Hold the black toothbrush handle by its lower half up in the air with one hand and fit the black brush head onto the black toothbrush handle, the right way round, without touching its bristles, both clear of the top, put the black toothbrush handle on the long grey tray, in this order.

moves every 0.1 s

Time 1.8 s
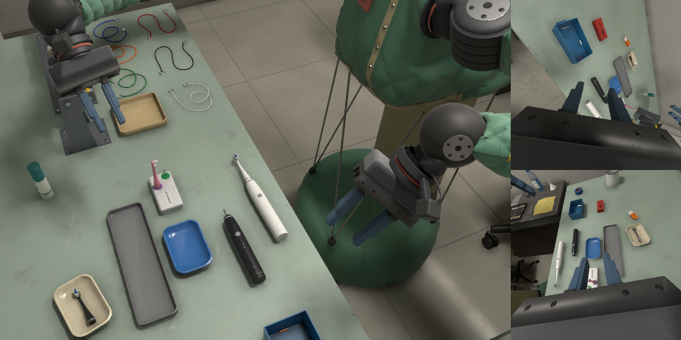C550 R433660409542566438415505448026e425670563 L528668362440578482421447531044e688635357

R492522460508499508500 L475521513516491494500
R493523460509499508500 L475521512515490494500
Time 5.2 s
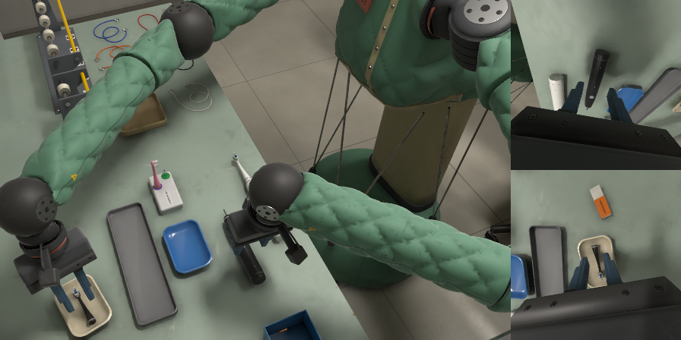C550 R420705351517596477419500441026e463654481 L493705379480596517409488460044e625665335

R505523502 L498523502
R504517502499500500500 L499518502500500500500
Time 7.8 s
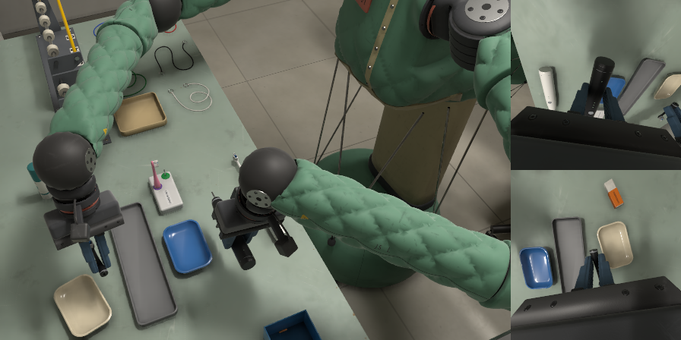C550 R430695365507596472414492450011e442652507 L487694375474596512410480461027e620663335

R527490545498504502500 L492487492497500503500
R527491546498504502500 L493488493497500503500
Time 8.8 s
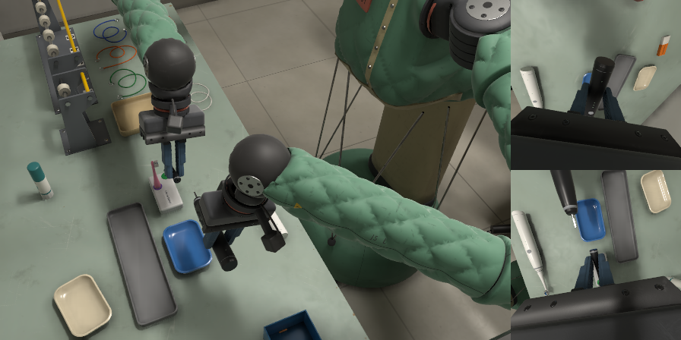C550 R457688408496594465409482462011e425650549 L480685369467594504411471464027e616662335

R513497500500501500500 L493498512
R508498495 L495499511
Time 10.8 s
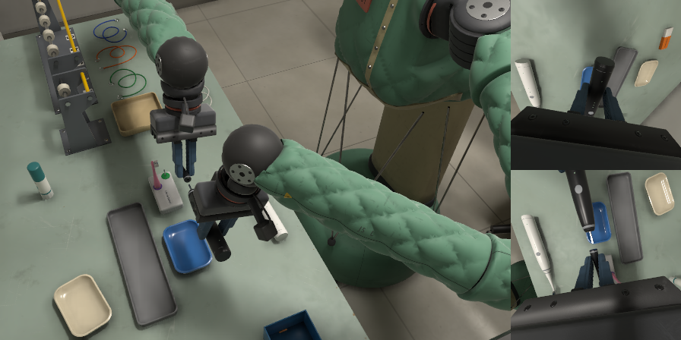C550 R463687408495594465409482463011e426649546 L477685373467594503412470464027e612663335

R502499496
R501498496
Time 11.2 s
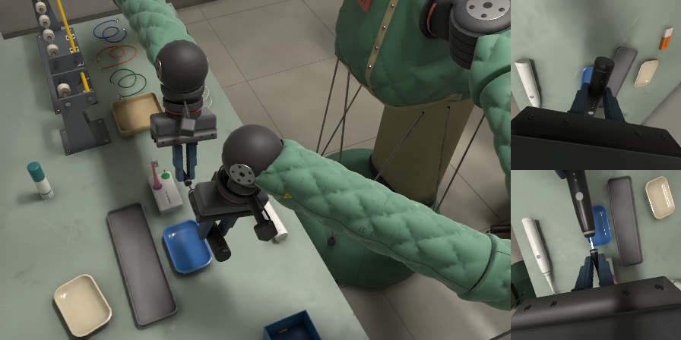C550 R463687405496594465409482462011e427649544 L477685373467594503412470464027e612663335

R503498497
hold
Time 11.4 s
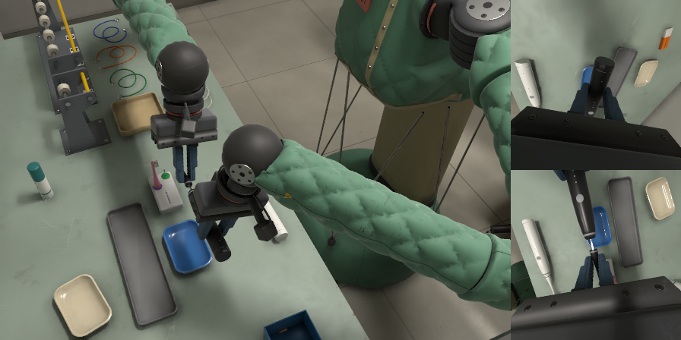C550 R463687404496594465409482462011e427649543 L477685373467594503412470464027e612663335

R502498499500499500500
hold
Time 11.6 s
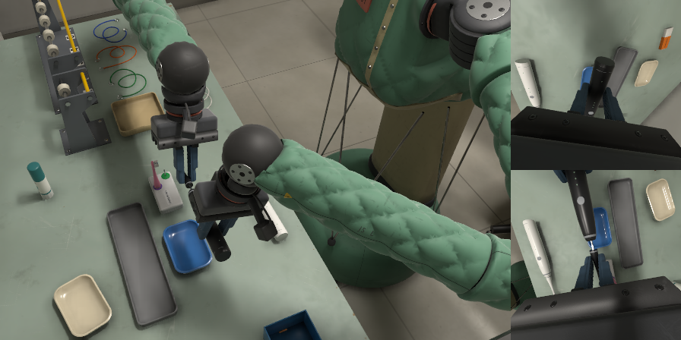C550 R464687404496594466410482461011e427649543 L477685373467594503412470464027e612663335

hold
R501498501
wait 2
R502498499
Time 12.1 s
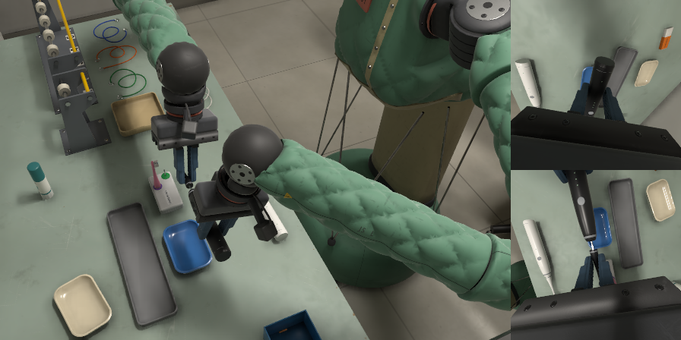C550 R464687404496594466410482461011e427649542 L477685373467594503412470464027e612663335

R503498497
R504498495
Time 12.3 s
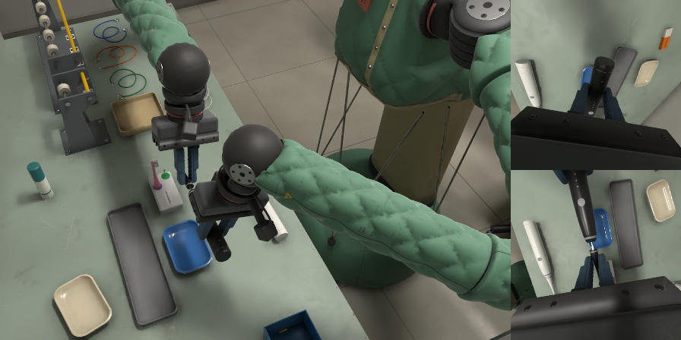C550 R464687404496594466410482461011e427648541 L477685373467594503412470464027e612663335

R504497493
R504497493
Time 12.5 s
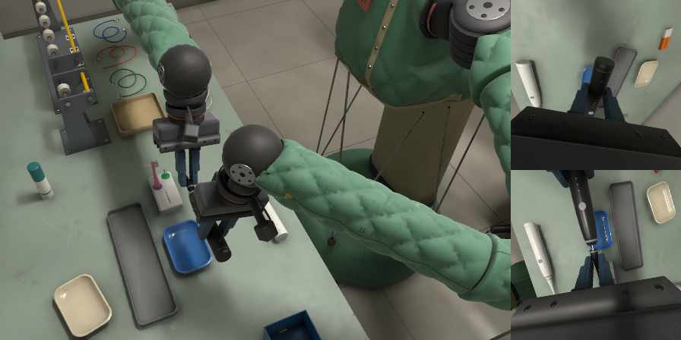C550 R465687402496594466410482461011e428648540 L477685373467594503412470464027e612663335

R504497493
R505497493
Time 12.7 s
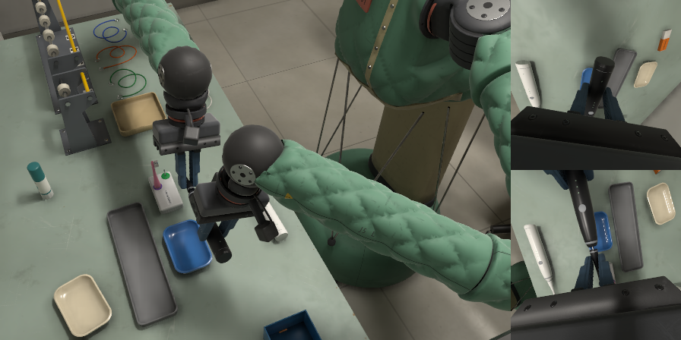C550 R465687401495594467410482461011e428648539 L477684372467594502412470464027e612662335

R505497494
R505498494
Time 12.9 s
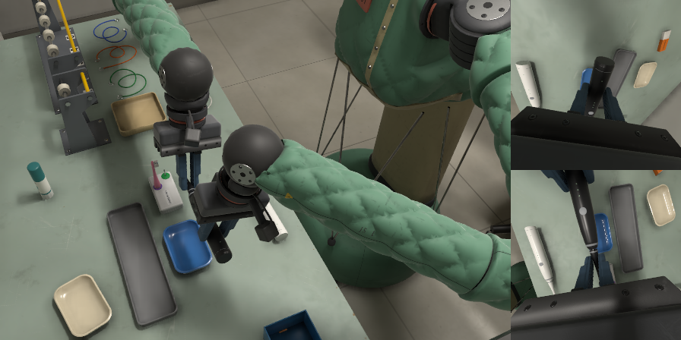C550 R465686400495594467410482461011e428648537 L477684372467594502412470464027e612662335

R504498496
hold
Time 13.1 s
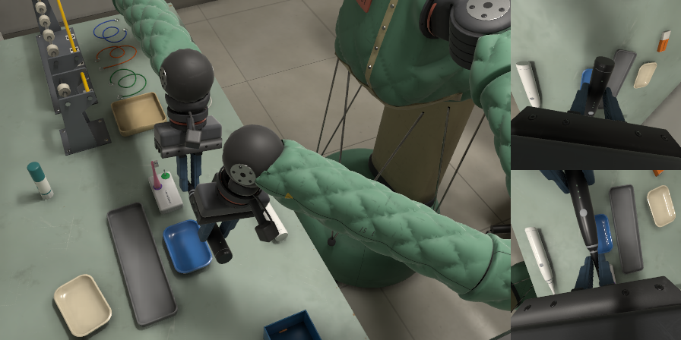C550 R466687399495594467410482461011e429648537 L477684372467594502412470464027e612662335

hold
R502498500
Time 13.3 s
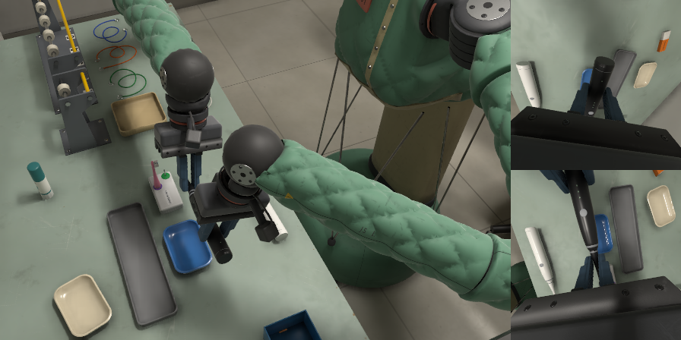C550 R466686399495594467410482461011e429648537 L477684372467594502412470464027e612662335

R500498503
R499498505
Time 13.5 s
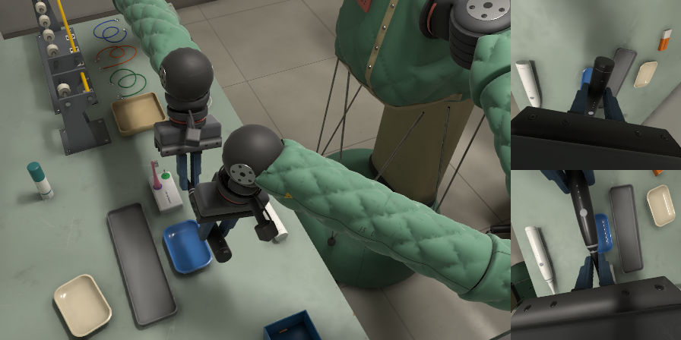C550 R465686400495594466410482461011e428648538 L477685373467594503412470464027e612662335

R499498505
R499499505
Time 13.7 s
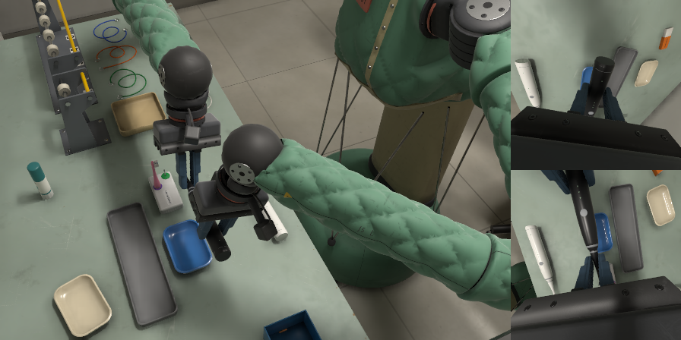C550 R465686401496594466410482461011e428648539 L477685373467594503412470464027e612663335

hold
R499499504
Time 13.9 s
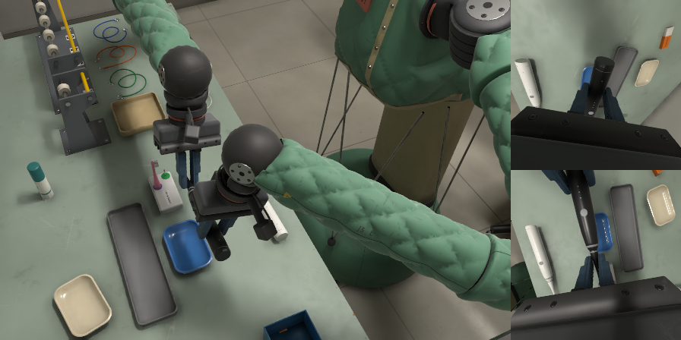C550 R465686401496594465410482461011e428649539 L477685373467594503412470464027e612663335

hold
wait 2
R500498501500500500500
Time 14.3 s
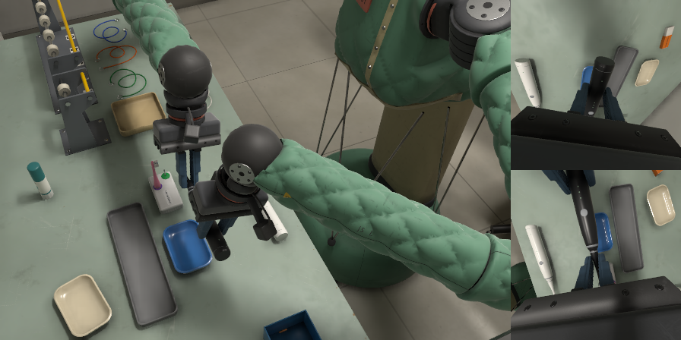C550 R465686401496594465410482461011e428649540 L477685373466594504412470464027e612663335

hold
hold
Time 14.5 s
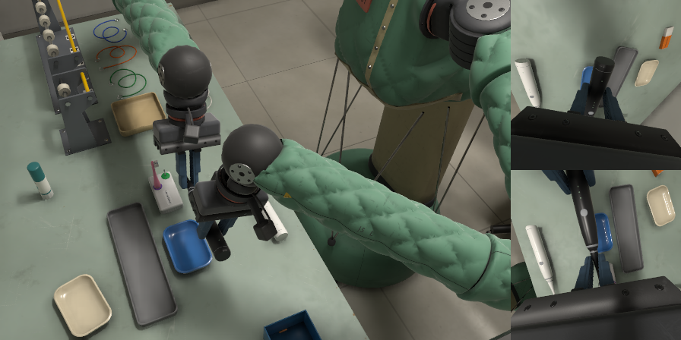C550 R465686401496594465410482461011e428649539 L477685373466594503412470464027e612663335

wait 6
R500498501500500500523
hold
hold
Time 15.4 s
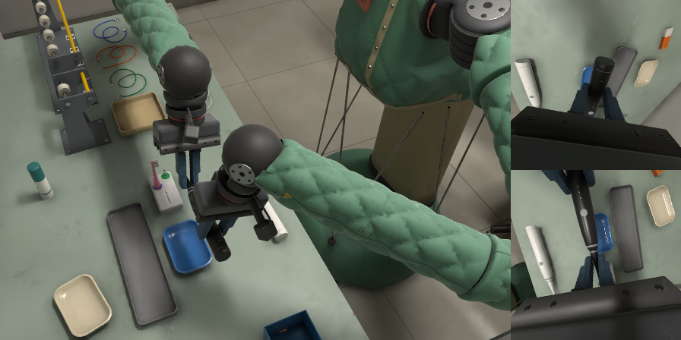C550 R465686401496594465410482461012e428649539 L477685373466594503412470464027e612663335

hold
R501499502
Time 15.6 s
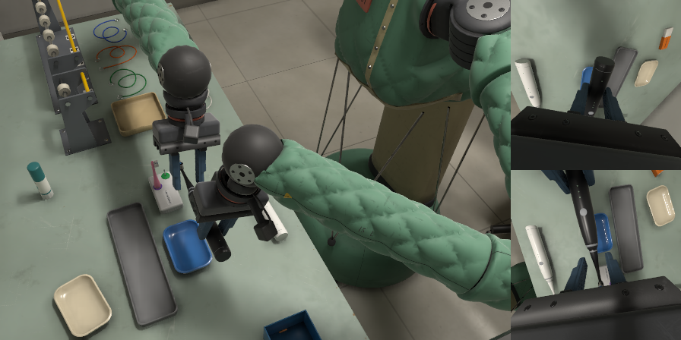C550 R465686401496594465410482461034e428649539 L477685373467594503412470464027e612663335

hold
R501495503
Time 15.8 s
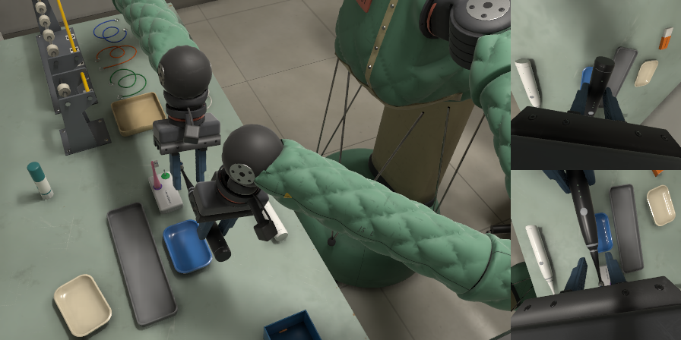C550 R465686401496594465410482461034e428649539 L477685373467594503412470464027e612663335

R500489506
R500480509
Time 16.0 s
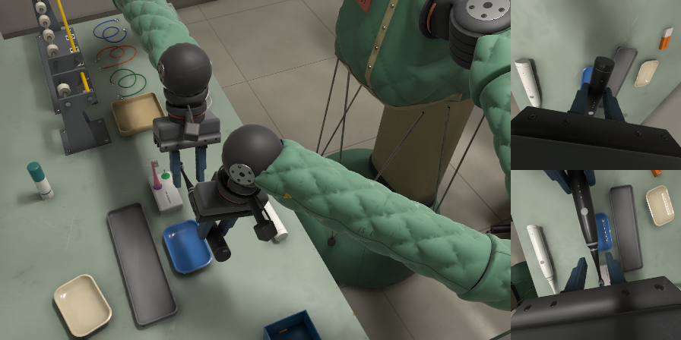C550 R465685402496594465410482461034e428648540 L477685373467594503412470464027e612663335

R501469510
R502467508
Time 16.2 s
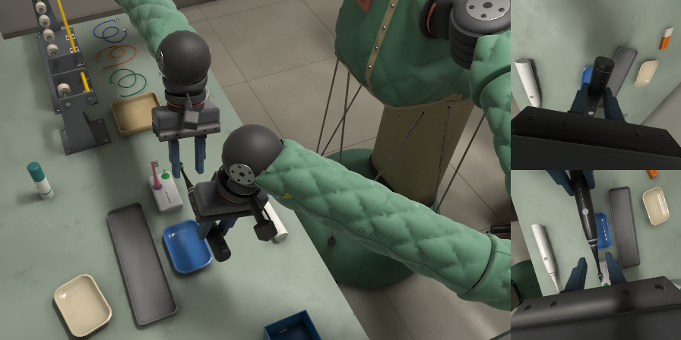C550 R465679404496594465410482461034e427645541 L477685373467594503412470464027e612663335

R502472504
R501482501
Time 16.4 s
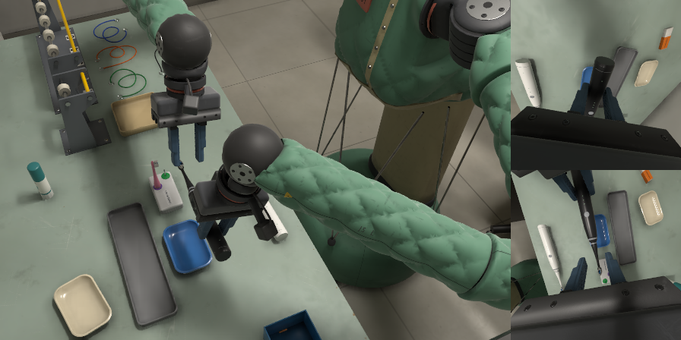C550 R466674405496594465410482461034e427642542 L477684373466594503412470464027e612663335

R501491501
hold
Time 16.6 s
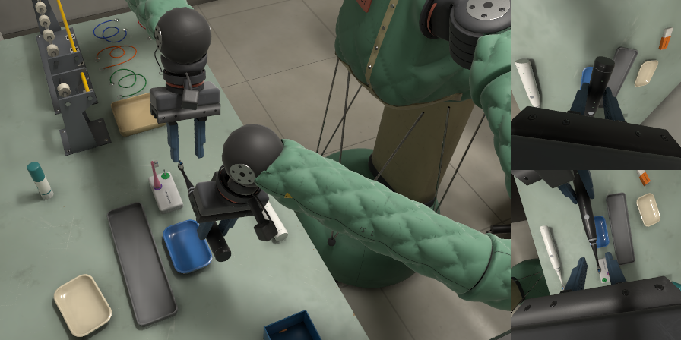C550 R466671404496594465410482461034e427641541 L477685373467594503412470464027e612663335

hold
hold
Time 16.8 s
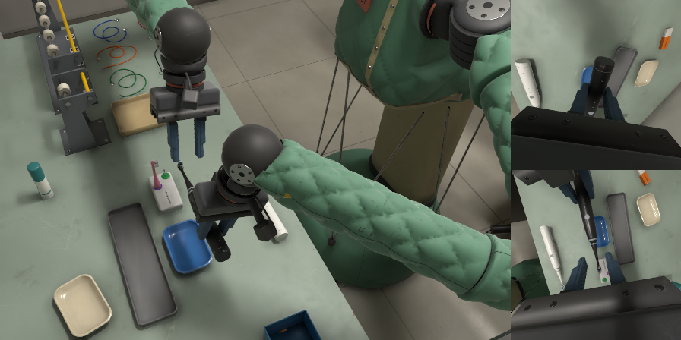C550 R466671404496594465410482461034e427641541 L477685373467594503412470464027e612663335

L495501499501501499500
L487505497502501498500
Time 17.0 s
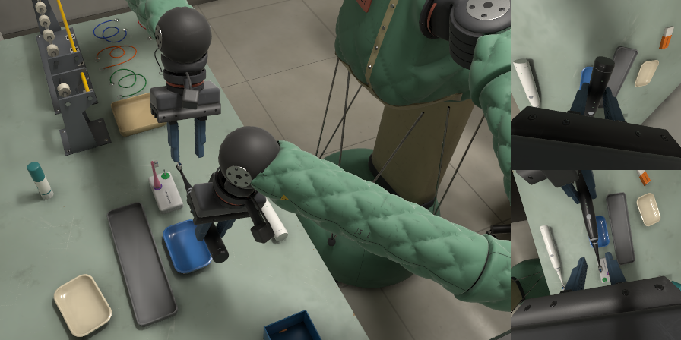C550 R466671404496594465410482461034e427641541 L475685372468595504411471465027e611663335

L476511494503500497500
L467516491504500496500
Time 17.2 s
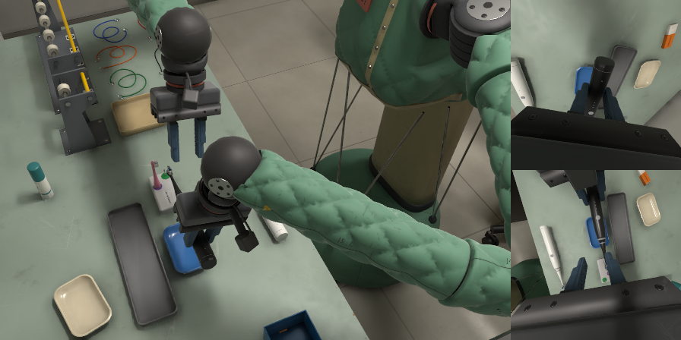C550 R466671404496594465410482461034e427641541 L471688371469595506410474464027e606665335

L462520490505500495500
R500498502 L462521490505500495500
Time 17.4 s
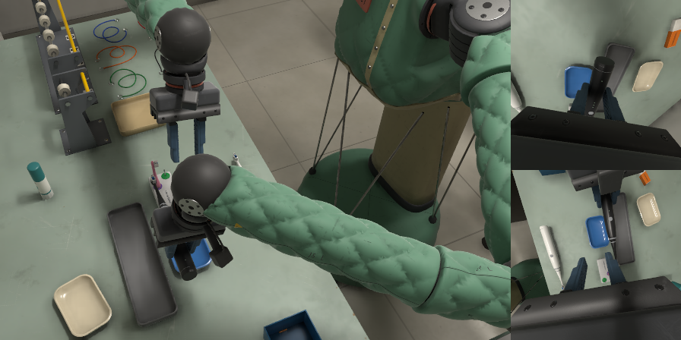C550 R466671404496594465410482461034e427641541 L463692369473596510409479463027e597668336

R501498502500501501500 L463522490505500496500
R501498502 L466520491504501496500e462510508
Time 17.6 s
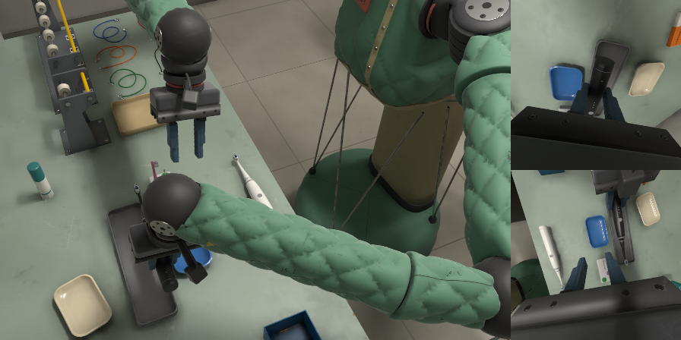C550 R465671404496594465410482462034e427640541 L454698367477596514409484463027e589670338

R502498501500500500500 L475515494503500497500
L485508496501500499500
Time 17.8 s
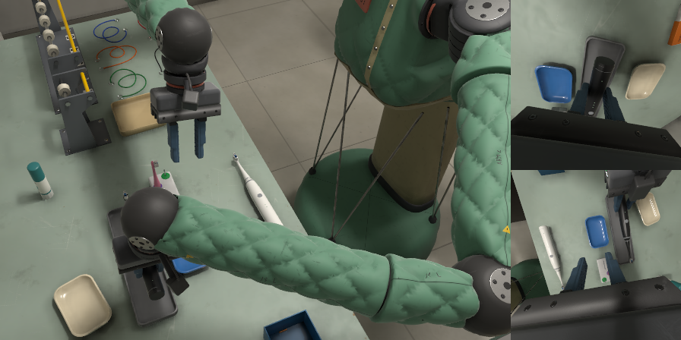C550 R466671404496594465410482462034e427640541 L448702365480597517408488462027e583671339

R501498502 L493503498500500500500
L498499500500500500500
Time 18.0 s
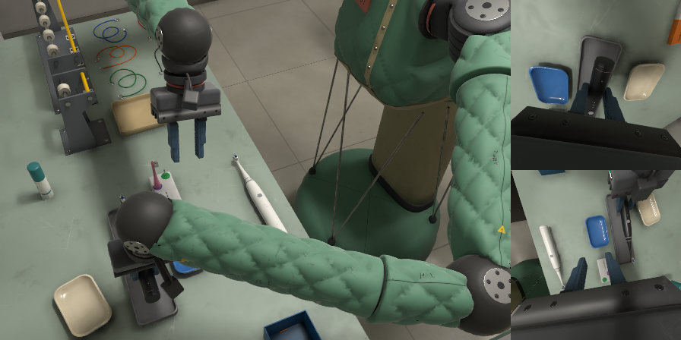C550 R466671404496594465410482462034e427640541 L446703364480597517408488463027e581672340

hold
L500498501
hold
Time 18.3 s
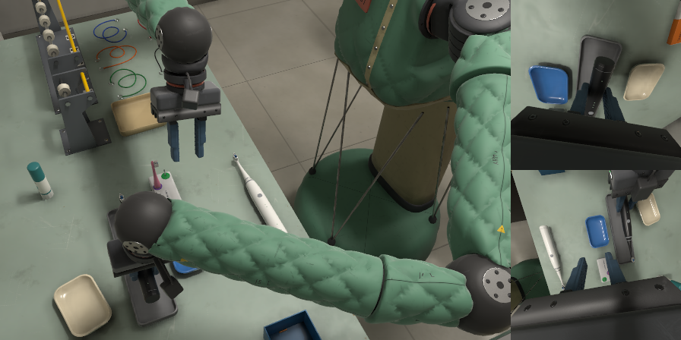C550 R466671404496594465410482462034e427640541 L446703364480597517408488463027e581672340

hold
hold
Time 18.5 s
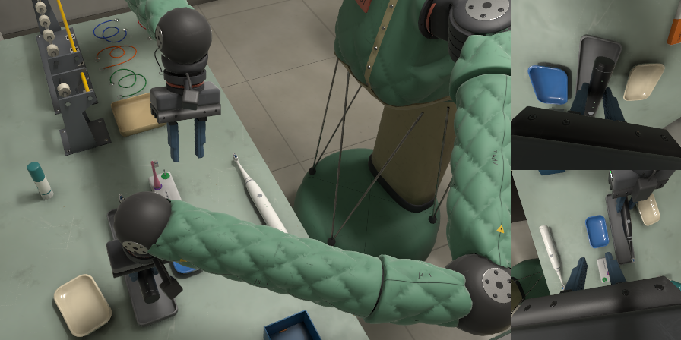C550 R466671404496594465410482462034e427640541 L446703364481597517408488463027e580672340

L501502502
L501508502
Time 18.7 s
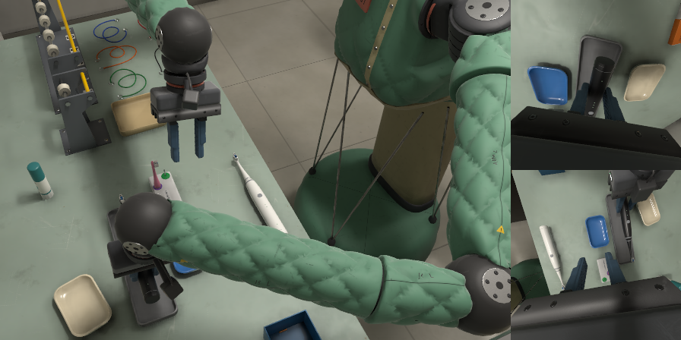C550 R466671404496594465410482462034e427640541 L446705365481597517408488463027e581672340

R500498501 L501515502
L500520502
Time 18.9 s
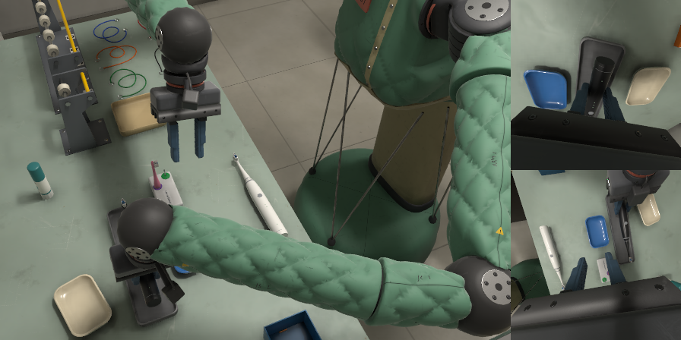C550 R466671404496594465410482462034e427640541 L446709365481597517408488463027e581674340

L500518502
L501512502
